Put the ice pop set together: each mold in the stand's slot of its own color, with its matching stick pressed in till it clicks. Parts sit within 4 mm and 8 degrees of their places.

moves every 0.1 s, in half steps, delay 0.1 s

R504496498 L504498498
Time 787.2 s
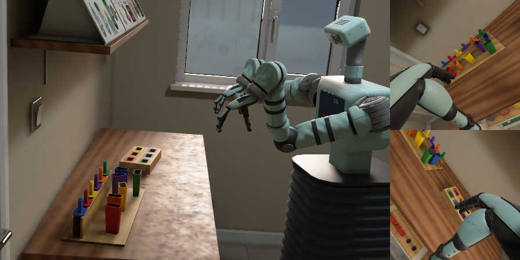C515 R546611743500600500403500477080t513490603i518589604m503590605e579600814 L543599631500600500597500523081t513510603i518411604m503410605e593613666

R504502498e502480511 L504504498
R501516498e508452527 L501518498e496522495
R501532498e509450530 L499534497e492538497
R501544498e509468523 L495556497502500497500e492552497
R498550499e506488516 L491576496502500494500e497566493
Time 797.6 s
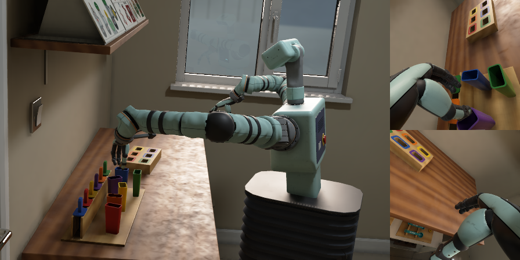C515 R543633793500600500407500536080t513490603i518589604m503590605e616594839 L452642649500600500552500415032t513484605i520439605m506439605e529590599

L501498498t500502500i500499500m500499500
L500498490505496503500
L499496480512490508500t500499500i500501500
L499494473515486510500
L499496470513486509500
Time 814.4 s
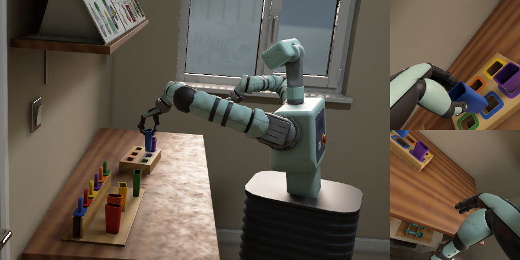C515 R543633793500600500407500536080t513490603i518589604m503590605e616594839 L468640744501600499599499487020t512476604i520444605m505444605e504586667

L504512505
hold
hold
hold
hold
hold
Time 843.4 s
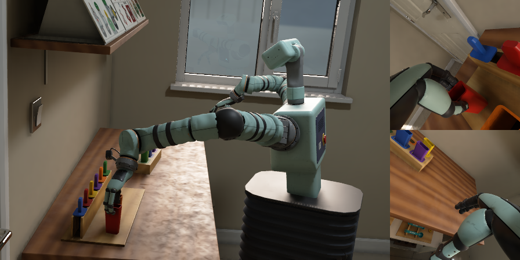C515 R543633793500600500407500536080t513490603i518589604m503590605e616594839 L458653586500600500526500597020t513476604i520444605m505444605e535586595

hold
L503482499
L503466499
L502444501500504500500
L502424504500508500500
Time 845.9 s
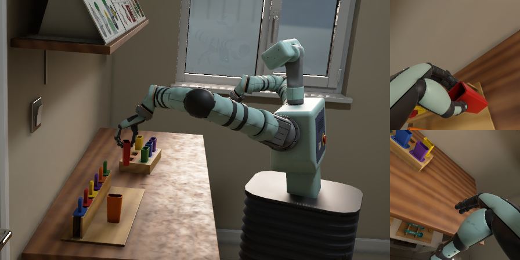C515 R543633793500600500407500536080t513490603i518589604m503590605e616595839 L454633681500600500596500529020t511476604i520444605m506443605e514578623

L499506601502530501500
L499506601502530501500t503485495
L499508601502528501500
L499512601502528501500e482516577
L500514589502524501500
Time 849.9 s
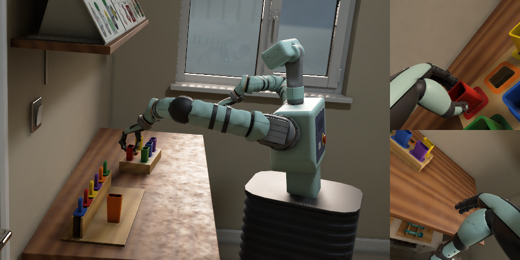C515 R543633793500600500407500536080t513490603i518589604m503590605e616594839 L452653728499600501599502488023t512478604i520443605m506443605e502592656

L503482499t500501500i500497500m500498500
L503468495t500502500i500497500m500497500
L502456479500498500500t500505500i500496500m500496500
L501452462500494500500t501505500i500498500
L502458441500486500500
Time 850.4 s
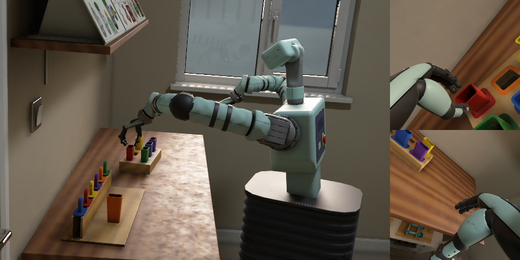C515 R543633793500600500407500536080t513490603i518589604m503590605e616594839 L452645726498600501599502489030t512481604i520438605m506438605e503589654

L503472425500476500500i500499500
L503482417500470500500
L503490417499466497500e511480459
L501494416499466497500e513482463
L501494416498466499500e513486463
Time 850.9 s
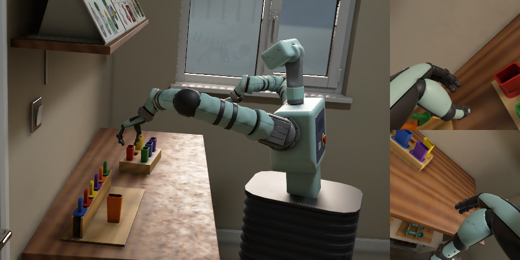C515 R543633793500600500407500536080t513490603i518589604m503590605e616594839 L453640705498600502599501514034t513484604i520437605m506437605e506583641

L504494416498464499500
L504496416500464500500
L501496416500466500500
L501498416498466499500
L503498417498464499500
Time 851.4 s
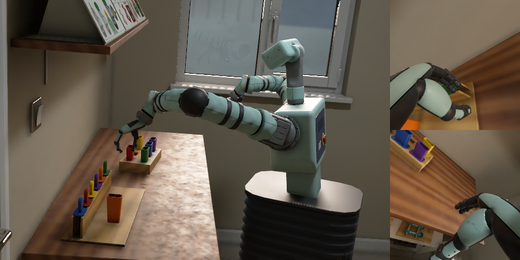C515 R543633793500600500407500536080t513490603i518589604m503590605e616594839 L453639682498600501589501546034t513484604i520437605m506437605e511579629

L503496417498464499500
L503494417498466499500
L501496416498466499500
L503496417498466499500
L503496417500466500500
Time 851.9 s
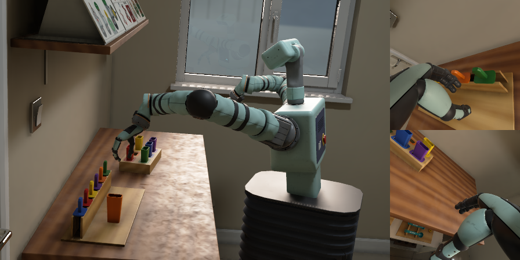C515 R543633793500600500407500536080t513490603i518589604m503590605e616594839 L454639659499600501569501572034t513484604i520437605m506437605e516578619

L503496417500466500500
L503496417498466499500
L503496417498466499500
L503496417498466499500
L503496417500466500500
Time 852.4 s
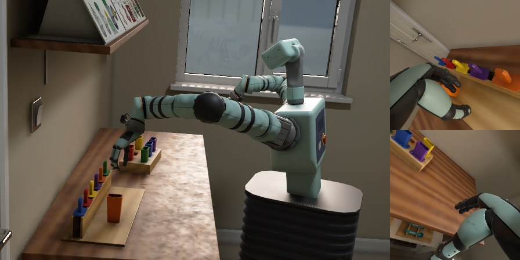C515 R543633793500600500407500536080t513490603i518589604m503590605e616594839 L455639636499600500542500591034t513484604i520437605m506437605e522579611

L503496417500466500500
L504496420498466499500
L504498420498468499500
L504502423498474499500
L504506430500480500500
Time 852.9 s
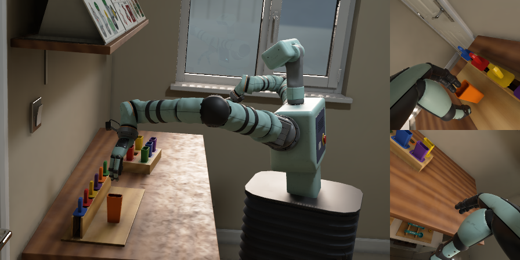C515 R543633793500600500407500536080t513490603i518589604m503590605e616594839 L456639611500600500509500600034t513484604i520437605m506437605e526581605

L502510451499488502500
L503510471
L502506487
hold
hold
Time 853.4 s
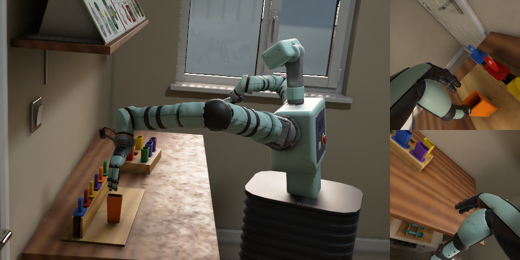C515 R543633793500600500407500536080t513490603i518589604m503590605e616594839 L456642603500600500504500600034t513484604i520437605m506437605e527582603

hold
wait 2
L503496502
hold
L503496502
hold
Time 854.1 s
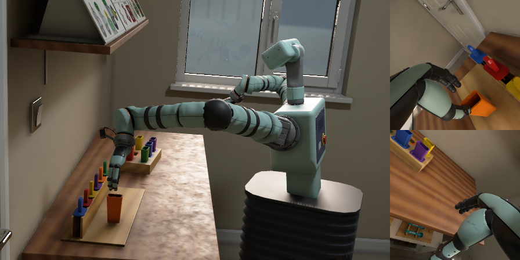C515 R543633793500600500407500536080t513490603i518589604m503590605e616594839 L456642604500600500504500600034t513484604i520437605m506437605e527582603

hold
L503510499e495496507
L504524501
L504534501500498500500
L503538499
L500532500
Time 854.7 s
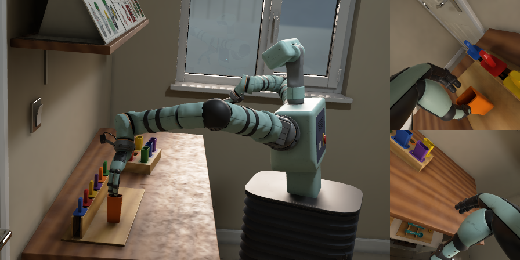C515 R543633793500600500407500536080t513490603i518589604m503590605e616594839 L456647604500600500503500600034t513484604i520437605m506437605e526583604

L502522501t500497500i500502500m500503500
L503510499t500492500i500508500m500509500
L503502499t500489500i500511500m500511500
Lt500497500i499501500m500501500
Lt501493498i499501499m499502498
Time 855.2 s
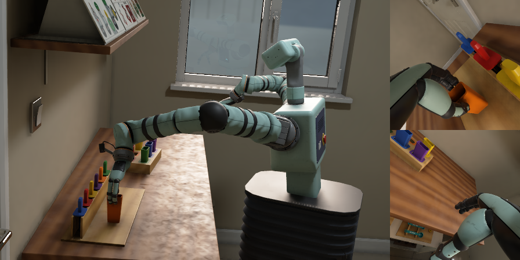C515 R543633793500600500407500536080t513490603i518589604m503590605e616594839 L456653604500600500503500600022t513478605i520443605m506444606e524584605

Lt501486496i499504498m499505497
Lt501485495i499507498m499507497
L503494499t501486496i499508498m500508497
L504482501
L504468505500502500500
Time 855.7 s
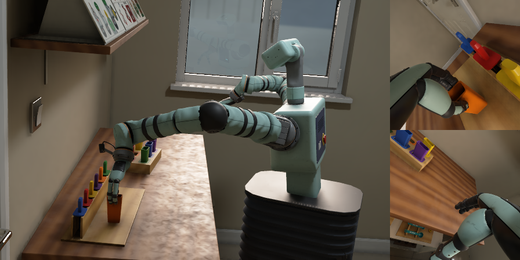C515 R543633793500600500407500536080t513490603i518589604m503590605e616594839 L456653604500600500503500600020t513476604i520443605m505443605e524584605

L503456524500504500500
L503450548500508500500
L503456574500518500500
L502464593500528500500
L502472600500532500500
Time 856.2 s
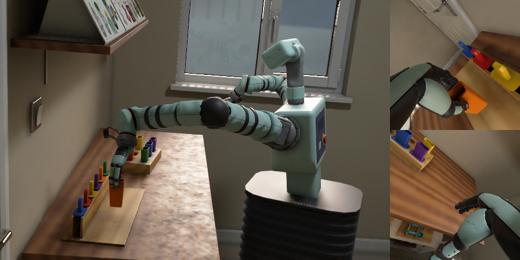C515 R543633793500600500407500536080t513490603i518589604m503590605e616594839 L456642616499600500514500599020t513476604i520443605m506444605e524580607

L503478602501532498500
L503480602501532498500
L502482603500534500500
L502482603500534500500
L503482602501534498500t500486496e476484549
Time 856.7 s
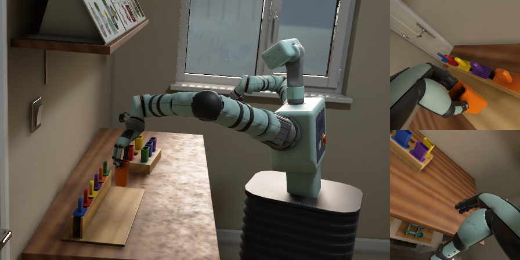C515 R543633793500600500407500536080t513490603i518589604m503590605e616594839 L455637642500600500542501591020t513476604i520443605m506444605e520578614

L503482602503534499500
L503482602502534501500
L503484602500534500500
L502482600500532500500
L502482600503532499500
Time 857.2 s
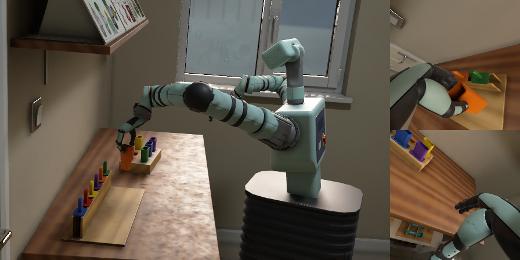C515 R543633793500600500407500536080t513490603i518589604m503590605e616594839 L455633674500600499571500570020t512476604i520443605m506444605e512574631

L502482600503534499500
L502482600502534501500
L503482602502534501500
L503484602502534501500
L502484600502534501500
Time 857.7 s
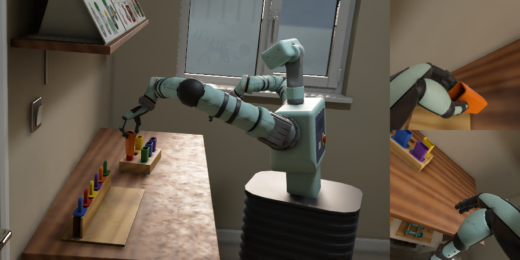C515 R543633793500600500407500536080t513490603i518589604m503590605e616594839 L455629703501600499590500544020t512476604i520443605m506444605e507575647

L502484600502534501500
L500484599502534501500
L500486599502534501500
L503492599502534501500
L502510596503534502500
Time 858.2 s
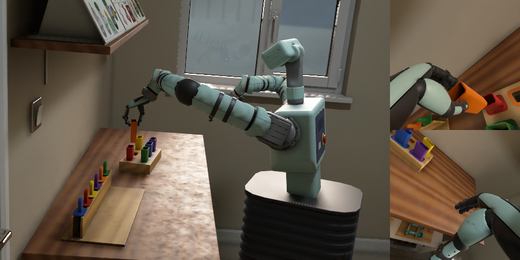C515 R543633793500600500407500536080t513490603i518589604m503590605e616594839 L454626729501600499599499516020t512476604i520443605m506444605e506578663

L501530583504532501500
L501550549503526499500
L499564512502520501500
L499556494503512502500
L500536493502504501500
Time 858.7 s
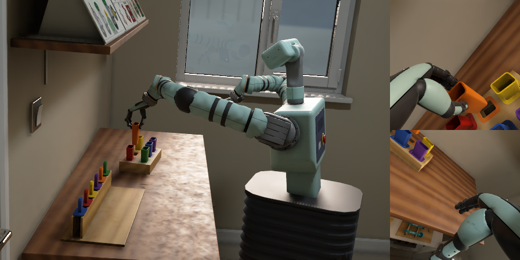C515 R543633793500600500407500536080t513490603i518589604m503590605e616594839 L454636747501600499599499489020t512476604i520443605m506444605e505588674

L501516496
hold
hold
hold
hold
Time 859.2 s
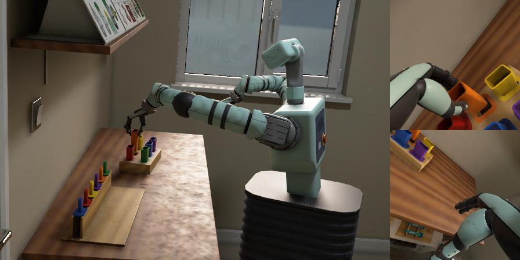C515 R543633793500600500407500536080t513490603i518589604m503590605e616594839 L454642747501600500599499487020t512476604i520443605m506444605e505591674

hold
L502496494
L502496494
L502498494
hold
hold
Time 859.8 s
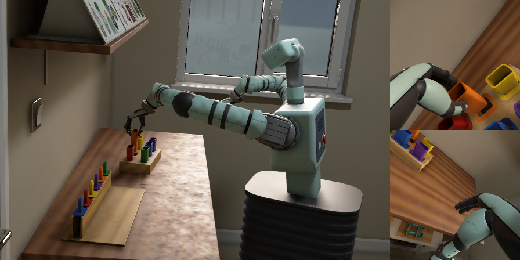C515 R543633793500600500407500536080t513490603i518589604m503590605e616594839 L454642746501600500599499487020t512476604i520443605m506444605e505591673

L502500497
L502504497502500501500
L503506495
L505504496
L504504498
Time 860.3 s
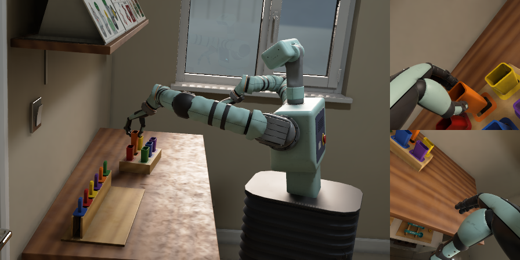C515 R543633793500600500407500536080t513490603i518589604m503590605e616594839 L454643746500600501599500487020t512476604i520443605m506444605e504592672

L502506497503500499500
L502508497
L502512497
L502518497
L502520497
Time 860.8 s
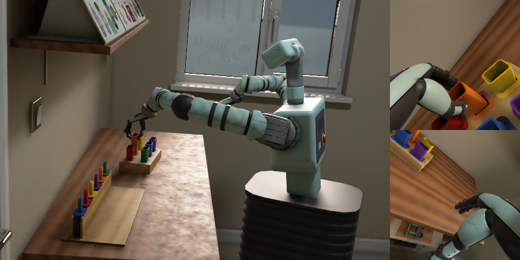C515 R543633793500600500407500536080t513490603i518589604m503590605e616594839 L454646746501600502599500487020t512476604i520443605m506444605e504593672

L502522497e500510507
L502522497
L501514498
L499508497
hold
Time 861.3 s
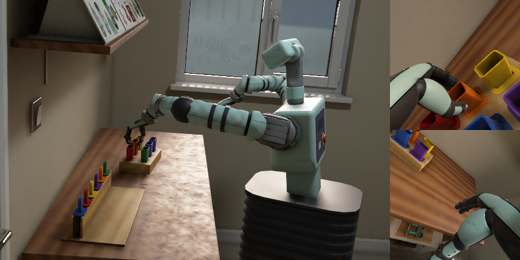C515 R543633793500600500407500536080t513490603i518589604m503590605e616594839 L454652746501600502599500487020t512476604i520443605m506444605e504596672

L502498497
hold
hold
L502496497t500489497i500505499m499506499
L502494497t500496499i500502500m500502500
Lt500501500i500499500m500499500
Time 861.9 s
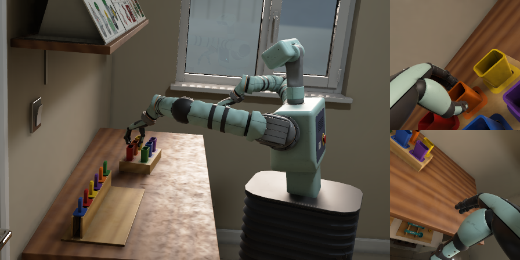C515 R543633793500600500407500536080t513490603i518589604m503590605e616594839 L454653746501600502599500487020t512476604i520443605m505443605e504596672

L501490498t500501500i500499500
L501480498t500502500i500498500m500498499
L502470494t500502500i500498500m500498500
L499456477t500504500i500496500m500496500
L494448459t501497500i500502500m500502500
